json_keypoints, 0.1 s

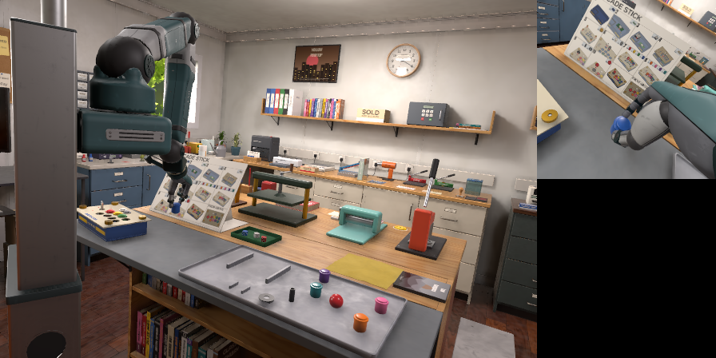R 309 313 140, -12 23 -97, 88 48 0, 16, tips 15 26 124, 15 68 125, 7 45 62. Base. Camera -138 -836 452, 58 80 -16, 82 -57 9
{"arm": {"points": [323.4, 286.2, 255.6, 293.2, 304.6, 139.5, 324.6, 322.0, 139.7], "thumb": [15.1, 25.5, 123.9], "index": [15.4, 68.0, 125.1], "middle": [6.5, 44.7, 62.4]}, "base": [0.0, 0.0, 0.000]}

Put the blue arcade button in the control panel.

{"arm": {"points": [291.2, 329.4, 257.3, 264.8, 348.9, 141.5, 281.4, 361.0, 141.5], "thumb": [16.4, 33.6, 122.5], "index": [16.5, 58.9, 123.0], "middle": [6.6, 44.8, 62.4]}}
